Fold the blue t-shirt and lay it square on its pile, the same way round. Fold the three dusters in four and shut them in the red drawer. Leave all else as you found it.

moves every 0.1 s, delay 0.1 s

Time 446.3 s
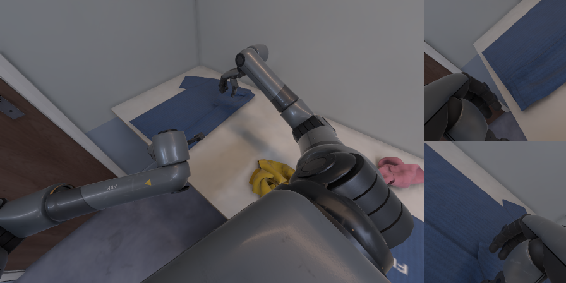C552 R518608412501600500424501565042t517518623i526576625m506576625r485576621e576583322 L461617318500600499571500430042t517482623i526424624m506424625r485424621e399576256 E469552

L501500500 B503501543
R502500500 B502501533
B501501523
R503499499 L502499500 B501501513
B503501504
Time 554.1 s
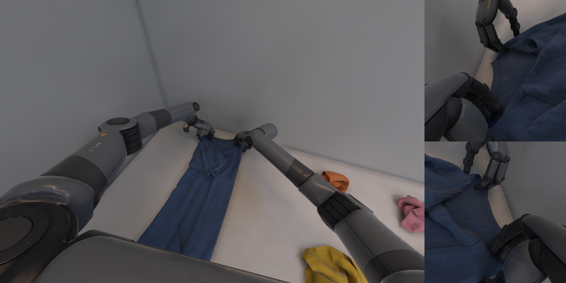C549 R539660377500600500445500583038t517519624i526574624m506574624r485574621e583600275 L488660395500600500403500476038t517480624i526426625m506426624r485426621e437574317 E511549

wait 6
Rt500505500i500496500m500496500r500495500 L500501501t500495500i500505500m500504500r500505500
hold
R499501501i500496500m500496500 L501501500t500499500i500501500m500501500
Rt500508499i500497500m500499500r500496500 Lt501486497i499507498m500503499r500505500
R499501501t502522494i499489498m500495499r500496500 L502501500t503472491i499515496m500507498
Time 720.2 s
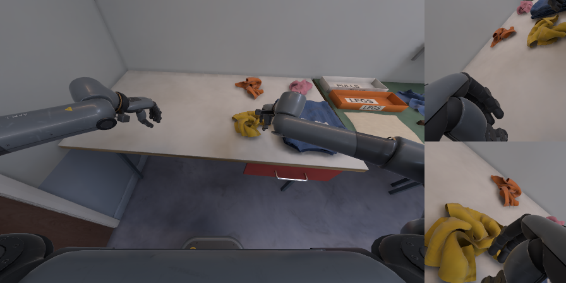C552 R558621368500600502514498599032t516522624i526571625m506570625r485571621e617563275 L441602353505600508448510415014t517468624i525438624m506438624r486438621e375541256 E500552

R496523503499508500500i500499500
R498519502500504500500
R499516501
R499514501500501500500
R499512500500501500500
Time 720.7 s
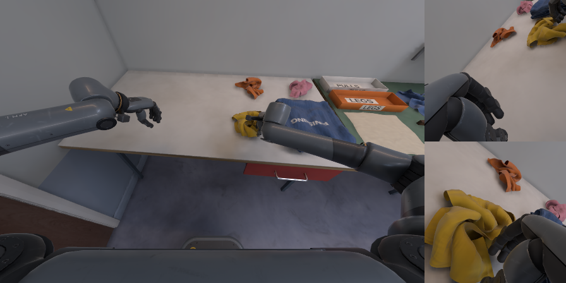C552 R556633369500600500525500597032t517522624i526571625m506571625r485572621e612571279 L441602353505600508448510415014t517468624i525438624m506438624r486438621e374541256 E500552

R500510500500502500500
R500508500
R500506500
hold
hold
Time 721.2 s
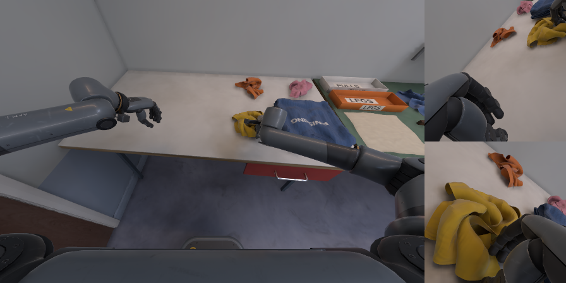C552 R556637369500600500527500596032t517522624i526571625m506571625r485572621e611574279 L441602353505600508448510415014t517468624i525438624m506438624r486438621e375541256 E500552

hold
Rt500501500i500499500m500499500r500495500
Rt501513498i499493499m500496499r501493500
Rt502525493i499486496m500492497
Rt503531488i499482494m500489496r500496500
Rt502517494i499489497m500493498r500496500
R500500500t498481506i501510503m500505502r500503500
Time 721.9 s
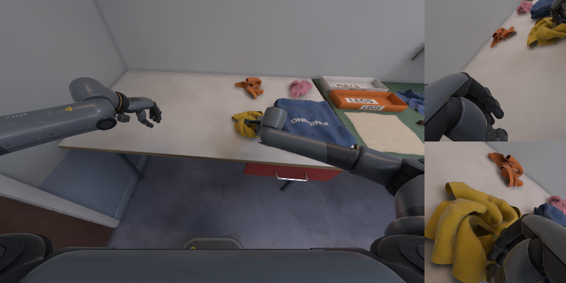C552 R556637369500600500527500596000t518545617i525557621m506563622r486564621e611574279 L441602353505600508448510415014t517468624i525438624m506438624r486438621e375541256 E500552

Rt499482507i501509503m500505503r500499500
Rt499486505i500505502m500502502r500501500
Rt500498501i500502501m500501501r500498500
Rt500505499i500499500m500499500r500497500
Rt501515496i499493498m500497499r500496500
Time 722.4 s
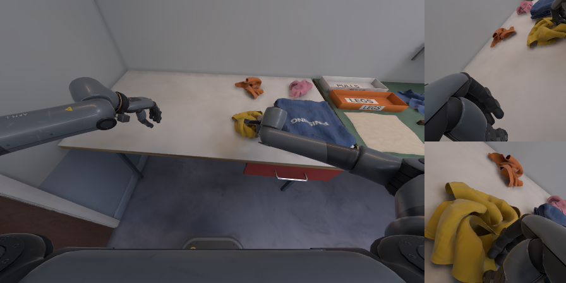C552 R556637369500600500527500596017t517532623i525565624m506565625r486563621e611574279 L441602353505600508448510415014t517468624i525438624m506438624r486438621e375541256 E500552

Rt503526490i499486495m500493497
Rt504531485i499482493m500490496
Rm500492497r500499500
Rt504518490i499486495r500498500
Rt500487506i500502502m500501503r500495500
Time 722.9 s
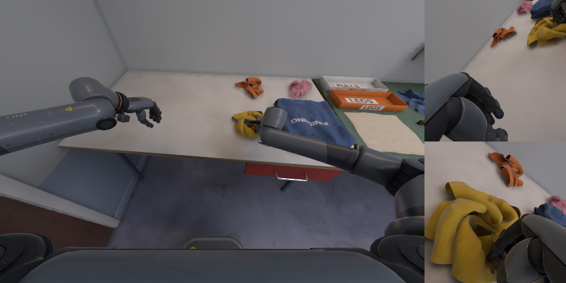C552 R556637369500600500527500596000t517551617i525558622m506557622r486560621e611574279 L441602353505600508448510415014t517468624i525438624m506438624r486438621e375541256 E500552

R500500500t500489506i500501502m500500503r501494500
Rt500492505i500499501m500499502r501494500
Rt500499502i500497501m500496501r501494500
Rt500503501i500496501m500495500r501494500
Rt500504500i500495500m500494500
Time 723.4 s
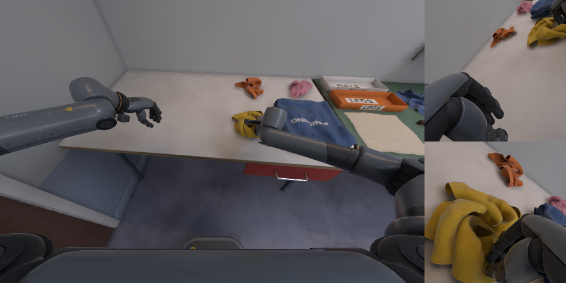C552 R556637369500600500527500596000t517542623i524557625m506555625r487551622e611574279 L441602353505600508448510415014t517468624i525438624m506438624r486438621e375541256 E500552

Rt500504500i499493500m500494500
R500500500i499493499m500495500
Rt500505499m500498499
Rt503521492i499488495m500494496
Rt505535484i498480491m500490494
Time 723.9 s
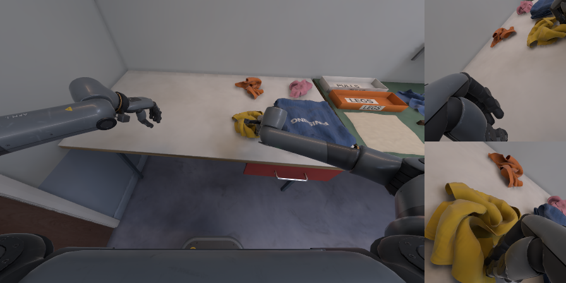C552 R556637369500600500527500596000t516543624i524552625m506549625r487548621e611574279 L441602353505600508448510415014t517468624i525438624m506438624r486438621e375541256 E500552

Rt507541478i498477488m500487493
Rt507539478
hold
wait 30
R500496500501500500500
R500491500
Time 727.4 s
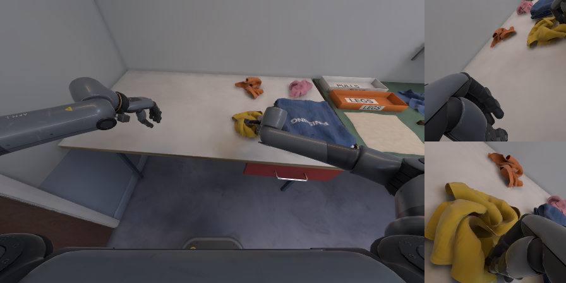C552 R556636369500600500527500596000t515548623i524552625m506550626r487548621e611574279 L441602353505600508448510415014t517468624i525438624m506438624r486438621e375541256 E500552

R499490500501500500500
R499492500501500499500t507535479m500487492
R499494499501500499500t505523488i499488494m500495496r499506500
R499496500t502495499i500504499m500510499r499513500
R499497500t500477501i502516500m500516501r498520500
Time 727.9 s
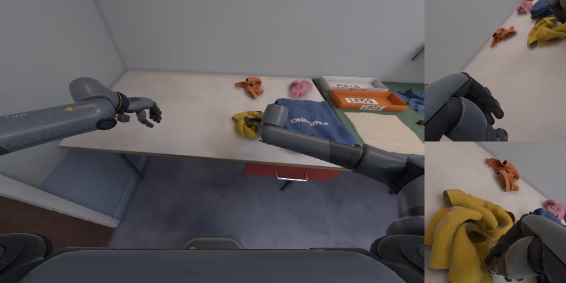C552 R555633369501600502527498596000t516547623i524554625m506552625r487551621e611573279 L441602353505600508448510415014t517468624i525438624m506438624r486438621e375541256 E500552

R499497500501500500500t501479501i501516501m500517501r499514500
R498498500t500481500i501513500m500512500r499509500
R499498499r500505500
R499498500
R499499500
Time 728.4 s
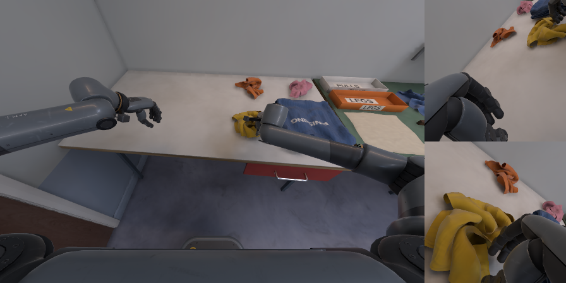C552 R555631369501600503527497596031t516523623i526571625m506571625r485570621e611573279 L441602353505600508448510415014t517468624i525438624m506438624r486438621e375541256 E500552

R498499500501500500500t500500501i500499500
R498500499
R498503499
R498507499
R498511500
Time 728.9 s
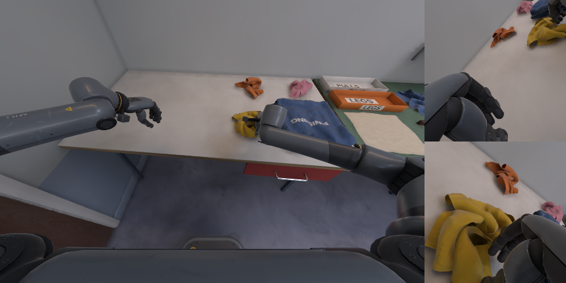C552 R554632369501600504527496596031t516523624i526570625m506571625r485571621e611573279 L441602353505600508448510415014t517468624i525438624m506438624r486438621e375541256 E500552

R498513500501500500500
R499511500
R500508499
hold
Rt501500500
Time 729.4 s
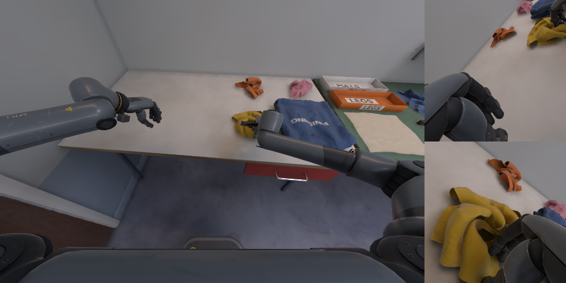C552 R553637369501600505527495596031t516523624i526570625m506571625r485571621e610576279 L441602353505600508448510415014t517468624i525438624m506438624r486438621e375541256 E500552

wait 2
R500502500t500501500i500498500m500499500r500495500
Rt501512498i499493499m500496499r501493500
R500502500501500499500t502523494i499487497m500493498
Rt504532488i499483494m500490496r500496500
Rt504528487i499483494m500489497r500497500
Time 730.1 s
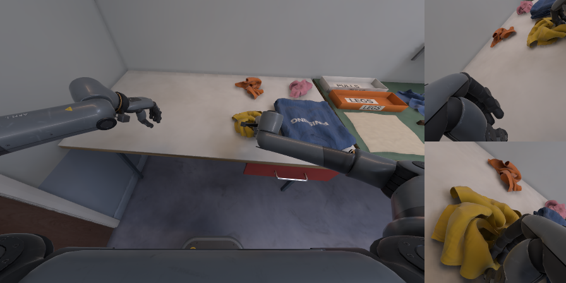C552 R553637369501600505526495596007t518540620i525560623m506565623r486564621e610576279 L441602353505600508448510415014t517468624i525438624m506438624r486438621e375541256 E500552

R500499500501500500500t502517492i499488496r500496500
Rt502513495i499488496
R500500499501500500500t503514494i499485495m500497500r500496500
R500500500501500500500t504518491i498481493m500496499r500496500
R500500500501500499500t504519490i498480492m500495499r500496500
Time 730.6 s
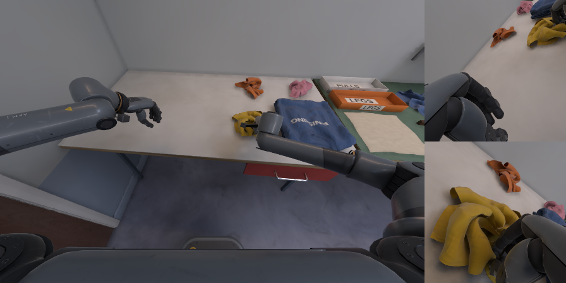C552 R553637369502600507526493596000t517548618i525560624m506556621r486559621e610577278 L441602353505600508448510415014t517468624i525438624m506438624r486438621e375541256 E500552

R500500500501500499500t504520489i498479491m500495498
R500500499501500500500m500495499r500498499
R500500499502500500500t504520489i498478491r500498499
Rm500495498r500498500
R500500500t504521489i498477491m500495498r500498500
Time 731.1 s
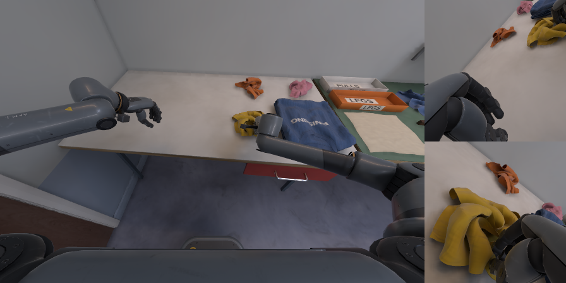C552 R553637369502600509526490596000t517549618i525560624m506553622r487554621e610577278 L441602353505600508448510415014t517468624i525438624m506438624r486438621e375541256 E500552

Rt504522488m500495498
Ri498477490
Rt505523487i498476490m500494498r500498500
hold
Rm500494497
Rt505524486i498475489m500494497r500499500
hold
Rm500494497
hold
Rt505525486
Rm500494497
hold
R500501500m500493497r500499500
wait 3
R500494500i498474488
